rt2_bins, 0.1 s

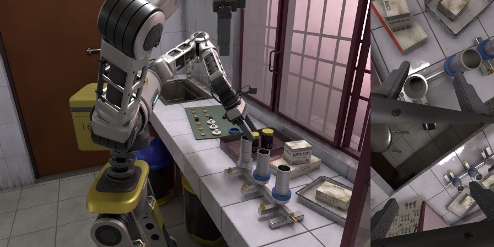R 303 -157 1396, 0 0 -100, 0 100 0, 110. L 428 149 1032, 55 -13 -83, -24 -97 0, 68. Base. Camera 267 -850 1506, -7 91 -40, 100 6 -4

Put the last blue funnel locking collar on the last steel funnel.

0 128 128 128 128 128 128 0 131 141 130 128 127 142 98 128 128 128
